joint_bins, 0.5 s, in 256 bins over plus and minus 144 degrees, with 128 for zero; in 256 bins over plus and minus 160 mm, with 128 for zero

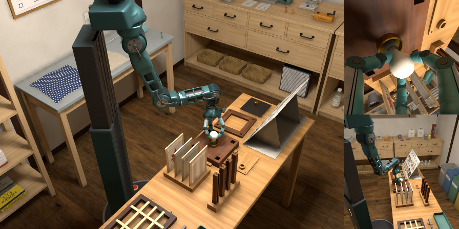R joints -13 11 85 6 -97 91, 437 11 104, 9 -55 -83, 20 -81 56, 38, tips 0 -27 152, 23 13 152, -25 14 153. Torso joints 841. Base. Camera 342 -1400 1407, -6 77 -63, 100 4 -5

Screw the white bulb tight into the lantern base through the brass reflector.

134 137 115 127 138 174 40 128 128 128 128 128 128 127 128 128 128 128 128 128
